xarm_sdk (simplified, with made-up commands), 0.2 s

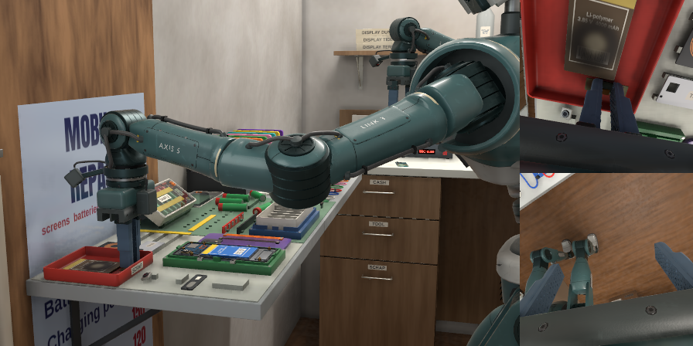R 346 -348 1101, 1 0 -100, 0 -100 0, 110. L 505 499 920, -1 1 -100, 26 -97 -1, 11. Base. Camera -188 1239 1230, 51 -84 -17, -86 -52 -1
right.set_servo_cartesian([346.1, -347.7, 1101.1, -179.8, -0.7, 0.0])
right.set_gripper_position(850)
left.set_servo_cartesian([505.4, 499.2, 920.2, -179.6, 0.2, 14.9])
left.set_gripper_position(88)
base.move(0.0, 0.0, 0.0)

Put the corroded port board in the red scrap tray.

right.set_servo_cartesian([346.2, -347.7, 1101.0, -179.8, -0.7, 0.0])
left.set_servo_cartesian([505.4, 499.2, 920.0, -179.6, 0.2, 14.9])
left.set_gripper_position(108)
